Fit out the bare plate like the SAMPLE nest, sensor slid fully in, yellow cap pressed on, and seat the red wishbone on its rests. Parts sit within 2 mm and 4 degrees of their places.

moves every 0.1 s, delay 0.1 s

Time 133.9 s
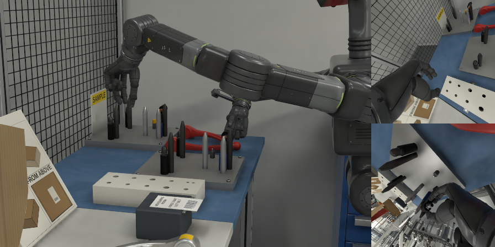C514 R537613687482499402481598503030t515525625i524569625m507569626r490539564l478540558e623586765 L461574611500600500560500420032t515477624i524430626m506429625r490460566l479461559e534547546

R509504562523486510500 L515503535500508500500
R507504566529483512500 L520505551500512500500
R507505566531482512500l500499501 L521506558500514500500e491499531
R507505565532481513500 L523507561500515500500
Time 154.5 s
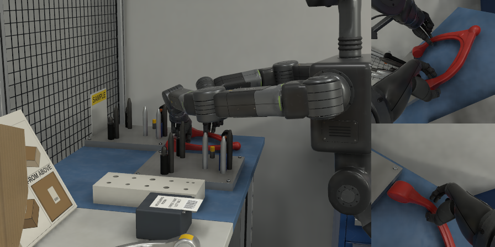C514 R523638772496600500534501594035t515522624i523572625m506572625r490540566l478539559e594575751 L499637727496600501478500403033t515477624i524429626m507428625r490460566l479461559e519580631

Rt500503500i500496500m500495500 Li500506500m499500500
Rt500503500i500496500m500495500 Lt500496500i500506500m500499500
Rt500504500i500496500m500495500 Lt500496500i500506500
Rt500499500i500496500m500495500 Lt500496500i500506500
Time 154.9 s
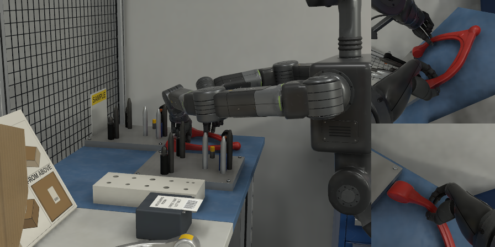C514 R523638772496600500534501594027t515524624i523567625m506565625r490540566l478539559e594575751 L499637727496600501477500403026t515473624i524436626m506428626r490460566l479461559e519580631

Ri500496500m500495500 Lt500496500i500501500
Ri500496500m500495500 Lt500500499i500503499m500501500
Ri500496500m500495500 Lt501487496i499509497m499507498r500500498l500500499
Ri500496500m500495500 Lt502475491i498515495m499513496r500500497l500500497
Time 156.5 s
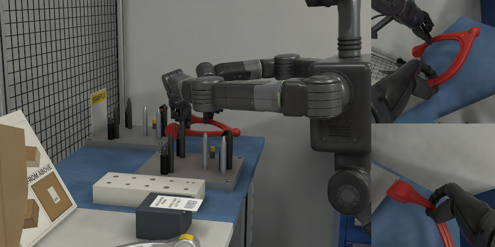C514 R523619772497600500534501594012t520530624i524559625m509555625r490540559l479540554e595566751 L499619727497600501477500403018t514469624i524438626m507435624r490459557l478459552e517570629

R497444487500500498500 L497446486499500498500e497471492
R495450475e488466488 L495451474499500498500e490475481
R492458464500500498500m499486492r500501499l500501498e485462482 L492459463e485482471
R490468454e484460478 L490470454e482488459
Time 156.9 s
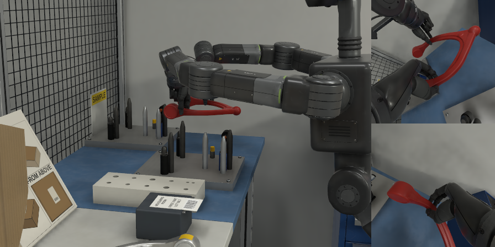C514 R521601765499600500535500594012t519530623i524559625m506555625r490541557l478541552e592553748 L497601719499600500477500403018t514469624i524438626m507434624r490458556l478458551e513560622

R488478449e482465474 L488480448500500499500t507468486i496521492r499499499e482493454
R489487447r500501499e481469472 L488488446e484498451
R489493446e480472468 L488494446e487501452
R489495446e479479467 L489497445e490502451
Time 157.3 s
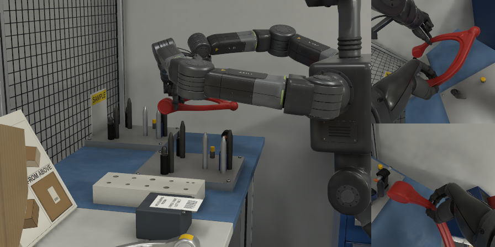C514 R516596745500600500535500594012t519530623i524559625m507555625r490542556l478541551e585541737 L492596699500600501477501403018t514469624i523438626m507434624r489457556l478458551e507559603

R488496445e478488468 L488498444e493503451
R489496445e478497470 L488498444e496504452
R489497446e478501470 L488498446e499505454
R489497446e478502467 L488498446e501505457
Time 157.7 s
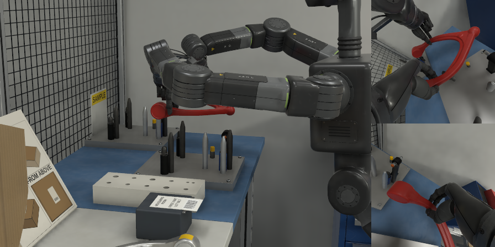C514 R512595724500600500535500594012t519530623i524559625m507555625r490542556l478541551e577538726 L488596678500600501477501403018t514469624i523438626m507434624r489457556l478458551e505560583

R489497446e479501464 L488498446e504504457
R490498447e479510466 L489499447e506503460
R490499449e479519469 L490500448
R492505457e481522473 L491505456
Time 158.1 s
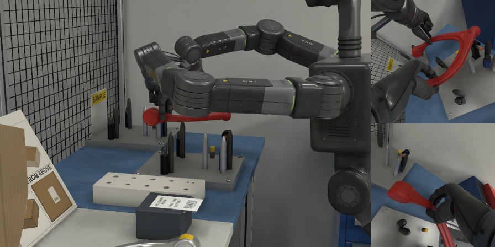C514 R507595703500600500535500594012t519530623i524559625m507555625r490542556l478541551e569541713 L483596657500600501477501403018t514469624i523438626m507435624r489457556l478458551e508561566

R495514471 L494514470
R498516485 L498517485
R501510496499500500500 L500510495
R502501500
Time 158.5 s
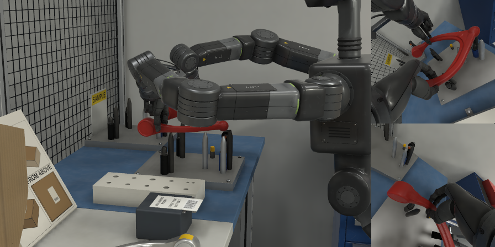C514 R505601695500600500535500594012t519530623i524559625m507555625r490542556l478541551e565546707 L481602649500600501477501403018t514469624i523438626m507435624r489457556l478458551e509565559

hold
Lt508467485i497522491m499509497
hold
hold
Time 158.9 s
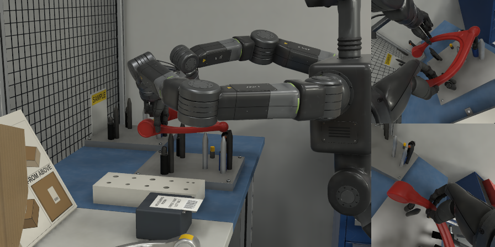C514 R505601695500600500535500594012t519530623i524559625m507555625r490542556l478541551e565546707 L481602649500600501477501403018t514469624i523438626m507434624r489457556l478458551e509565559

R502497502 L502498501
R503497502 L502498502
hold
hold
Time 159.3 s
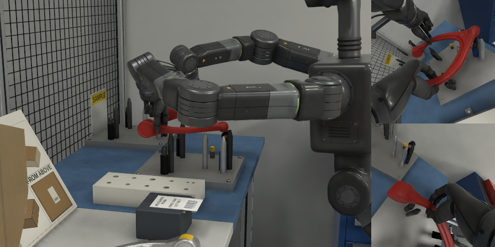C514 R505601695501600500535500594012t519530623i524559625m507555625r490542556l478541551e565546708 L481602649500600501477501403018t514469624i523438626m507434624r489457556l478458551e509565559

hold
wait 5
R503501501499499501500 L503499501499499501500
R503505502e500509506 L503502501498499501500
R503509502498499501500e498512506 L503506501498499501500
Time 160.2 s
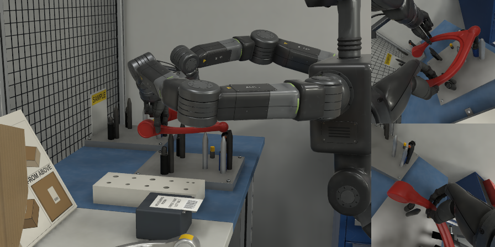C514 R505603695500600499534501594012t519530623i524559625m507555625r490542556l478541551e566547709 L481603649500600500478500403018t514469624i523438626m507434624r489457556l478458551e509565559

R502509501e498514504 L502508501
R501510501e497512501 L502510500
R502510500e498508500 L502510499
R502511500 L502511500
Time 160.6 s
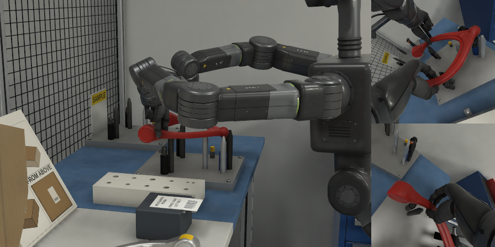C514 R505608695500600498534502594012t519530623i524559625m507555625r490542556l478541551e565552711 L482607649500600499478499402018t514469624i523438626m506434624r489457556l478458551e509566559

R502510500 L501511500
R502508501 L501509500
R502506500 L501506500
R502503500 L502502500
